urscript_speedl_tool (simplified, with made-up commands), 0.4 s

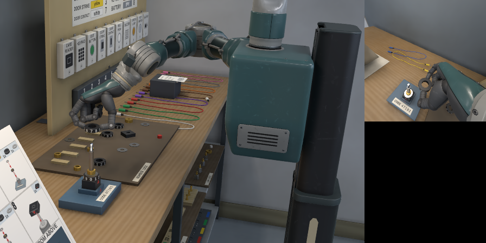R -196 442 1182, -4 91 -41, -100 -1 6, 20, tips 17 22 107, 17 70 108, 7 44 65, -10 42 58, -21 41 53. Base. Camera 605, 2 32 95, 100 -6 0

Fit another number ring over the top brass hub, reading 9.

speedl(in_tool([0.089, -0.017, 0.062, 0.10, 0.00, -0.21]), a=5)
rq_move(241)
set_thumb([0.000, 0.000, 0.000])
set_index([0.000, 0.000, 0.000])
set_middle([0.000, 0.000, 0.000])
set_ring([0.000, 0.000, 0.000])
set_little([0.000, 0.000, 0.000])
set_base([0.000, 0.000, 0.000])
